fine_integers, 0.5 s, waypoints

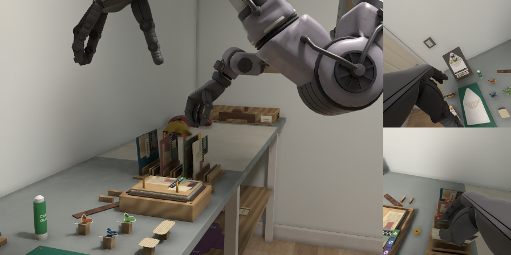R 417 -389 188, 8 41 -91, 86 -49 -15, 21, tips 15 29 124, 22 65 125, 5 65 125, -12 65 122, -32 66 109. L 526 209 393, 0 -1 -100, -100 0 0, 96, tips 15 12 123, 26 -105 124, 5 -106 125, -16 -106 122, -40 -102 103. Base. Camera 387 899 407, 4 -98 -18, -100 -4 1
41667,-38861,18845,-24310,-13536,-3884,2064,1479,2919,12418,2204,6474,12524,500,6493,12507,-1237,6505,12197,-3204,6599,10927,52648,20930,39330,22232,-22130,88,9600,1502,1197,12309,2592,-10541,12444,500,-10617,12530,-1612,-10641,12165,-3973,-10203,10318,0,0,0

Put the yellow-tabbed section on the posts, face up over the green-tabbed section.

40401,-42457,16929,-23279,-17330,-4054,2089,1493,2807,12418,2213,6421,12506,500,6464,12505,-1264,6473,12152,-3173,6633,10942,52666,20982,39344,22248,-22141,75,9600,1500,1194,12310,2592,-10540,12445,500,-10616,12531,-1612,-10641,12165,-3972,-10203,10318,14,-50,-2
